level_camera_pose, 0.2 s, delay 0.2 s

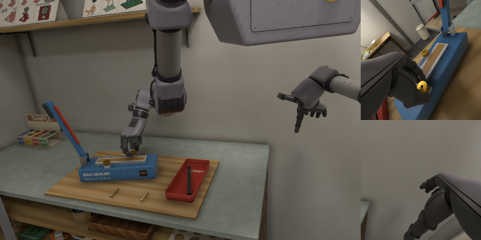R 435 398 961, 2 94 34, 68 -26 69, 96, tips 15 -12 123, 26 105 124, 5 106 125, -16 106 122, -40 102 103. L -237 470 977, 0 100 0, 53 0 85, 32, tips 15 -23 125, 23 -71 126, 5 -70 126, -11 -40 66, -27 -37 59. Base. Camera 570, -3 34 94, 100 9 0
R609599490502594534568474569096t500500500i500500500m500500500r500500500l500500500 L441617494500600500553500585032t500500500i500500500m500500500r500500500l500500500 B500500500

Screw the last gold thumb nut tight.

L441617494500600500555500584007t500492500i499511500m500507500l500500499
